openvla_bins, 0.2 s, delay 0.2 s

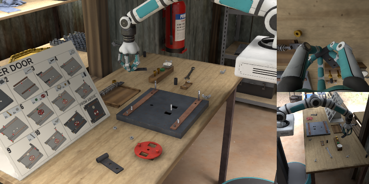R -44 -130 1709, 3 89 45, 100 -6 5, 28, tips 0 -18 144, 26 -4 146, 21 13 144, -19 12 144, -24 -4 146. Base. Camera 704, -3 -90 -44

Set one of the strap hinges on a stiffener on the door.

128 128 129 128 128 128 21 128 128 128 128 128 128 128 128 128 128 128 128 128 128 128 127 130 128
